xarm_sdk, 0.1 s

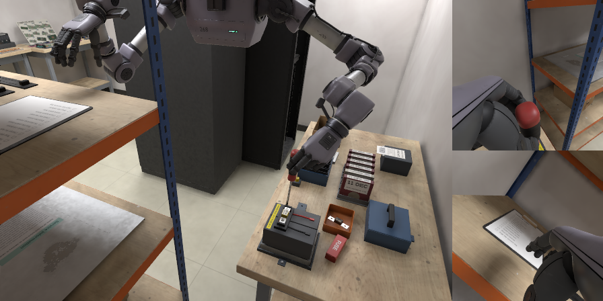R 536 -224 543, 26 -1 -97, 97 5 26, 96, tips 15 -12 123, 26 105 124, 5 106 125, -16 106 122, -40 102 103. L 438 395 294, -11 -47 -87, -98 20 1, 25, tips 11 -27 124, 22 -67 125, 5 -67 125, -12 -43 56, -28 -40 51. Base. Camera 1144 476 755, -79 -33 -52, -39 92 0
right.set_servo_cartesian([536.0, -223.7, 543.1, 165.1, 1.6, 92.8])
right.set_gripper_position(850)
right.move_thumb(15.0, -12.0, 123.1)
right.move_index(25.9, 105.4, 124.4)
right.move_middle(5.0, 106.3, 125.3)
right.move_ring(-16.1, 106.2, 121.7)
right.move_little(-39.7, 102.0, 103.2)
left.set_servo_cartesian([437.6, 394.6, 293.8, 179.3, -29.0, -101.4])
left.set_gripper_position(220)
left.move_thumb(11.3, -27.1, 123.6)
left.move_index(22.3, -66.8, 124.5)
left.move_middle(5.0, -67.0, 124.8)
left.move_ring(-11.8, -43.1, 55.6)
left.move_little(-27.8, -40.5, 50.8)
base.move(0.0, 0.0, 0.0)

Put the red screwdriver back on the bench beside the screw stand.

right.set_servo_cartesian([535.9, -223.7, 542.9, 165.1, 1.6, 92.8])
left.set_servo_cartesian([437.5, 394.4, 300.4, 179.3, -29.1, -101.4])
left.set_gripper_position(86)
left.move_thumb(18.3, -62.1, 108.6)
left.move_index(21.3, -48.8, 118.5)
left.move_middle(5.0, -49.3, 116.8)
left.move_ring(-11.6, -43.2, 55.6)
left.move_little(-27.6, -40.6, 50.9)
base.move(-0.1, 0.0, 0.0)
